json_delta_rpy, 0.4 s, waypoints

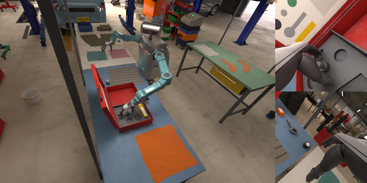R 500 -290 218, 17 5 -98, 95 26 18, 96, tips 15 -12 123, 21 106 124, 4 106 125. L 530 594 78, 0 3 -100, -100 0 0, 86, tips 15 4 124, 21 -98 126, 4 -97 125. Base. Camera 795 1274 1030, -33 -65 -68, -93 37 9

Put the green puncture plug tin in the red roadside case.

{"right": {"rotation": {"roll": 0.0, "pitch": -0.1, "yaw": 0.0}, "thumb": {"thumb_x": -0.1, "thumb_y": 0.1, "thumb_z": 0.0}, "index": {"index_x": 0.0, "index_y": -0.1, "index_z": 0.0}, "middle": {"middle_x": 0.0, "middle_y": -0.1, "middle_z": 0.0}}, "left": {"position": {"x": 0.6, "y": -7.6, "z": 51.3}, "rotation": {"roll": 0.0, "pitch": 0.0, "yaw": -0.2}, "grip": 0.89, "thumb": {"thumb_x": 0.3, "thumb_y": -0.1, "thumb_z": 0.0}, "index": {"index_x": -0.1, "index_y": 0.7, "index_z": 0.0}, "middle": {"middle_x": 0.1, "middle_y": -0.2, "middle_z": 0.0}}}
